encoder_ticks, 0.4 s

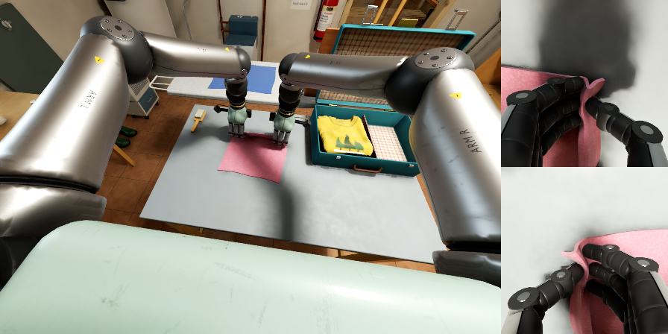R joints 98 5 -117 65 -69 18 -23, 622 -51 20, 0 0 -100, -99 11 0, 3, tips 0 -9 143, 23 7 145, 0 11 146, -23 8 145. L joints 102 13 -125 68 -64 22 -38, 640 133 19, 0 1 -100, 99 -10 0, 4, tips 0 10 142, 23 -9 144, 0 -12 145, -23 -10 145. Torso joints 704. Base. Head 8 58. Camera 123 10 576, 52 7 -85, 14 -99 0
3164,2104,716,2783,1260,2256,1787,3,0,-9,143,23,7,145,0,11,146,-23,8,145,3204,2190,628,2825,1324,2293,1612,4,0,10,142,23,-9,144,0,-12,145,-23,-10,145,704,0,0,2048,2139,2709

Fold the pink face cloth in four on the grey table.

3184,2125,735,2833,1245,2244,1811,0,0,-4,141,23,8,145,0,6,145,-23,7,145,3229,2210,643,2869,1307,2288,1626,0,0,7,141,23,-8,144,0,-9,145,-23,-9,145,704,0,0,2048,2139,2708
